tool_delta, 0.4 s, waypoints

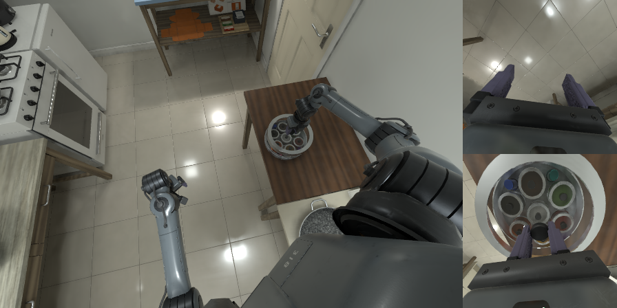R 314 851 458, 0 100 0, 98 0 17, 33. L -241 791 130, 0 100 0, -69 0 -72, 94. Base. Camera 978, 0 93 36, 100 0 0

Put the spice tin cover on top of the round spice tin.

R502496501500500497492 L500500500500500500500 B500500500
